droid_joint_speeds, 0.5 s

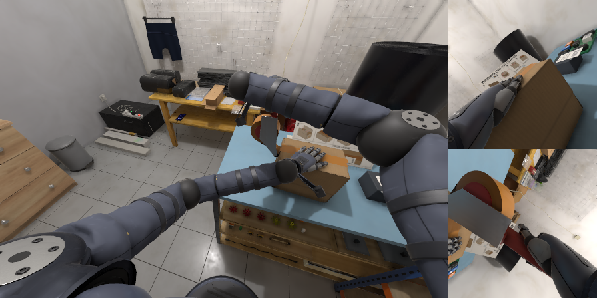R joints 101 -3 -93 67 29 -107 1, 659 -55 1177, 24 -95 -21, 94 28 -21, 0, tips 64 98 76, 21 42 78, 5 42 75, -12 40 70, -28 42 66. L joints 50 1 -65 84 7 -53 43, 596 -178 911, 37 -25 -90, -74 50 -44, 30, tips 55 -104 75, 27 -144 97, 5 -154 102, -17 -145 98, -40 -122 86. Torso joints 680. Base. Head 17 43. Camera 128 27 1397, 70 22 -68, 30 -96 0

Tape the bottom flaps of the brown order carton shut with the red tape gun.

[0.04, 0.00, 0.03, -0.01, 0.01, 0.00, -0.04, 1.00, 0.000, 0.000, 0.000, 0.000, 0.000, 0.000, 0.000, 0.000, 0.000, 0.000, 0.000, 0.000, 0.000, 0.000, 0.000, 0.00, 0.00, 0.00, 0.00, 0.00, 0.00, 0.00, 0.85, 0.000, 0.000, 0.000, -0.002, 0.001, 0.000, 0.000, 0.000, 0.000, 0.000, -0.003, -0.004, 0.000, -0.002, -0.005, 0.000, 0.000, 0.000, 0.000, 0.00, 0.00]
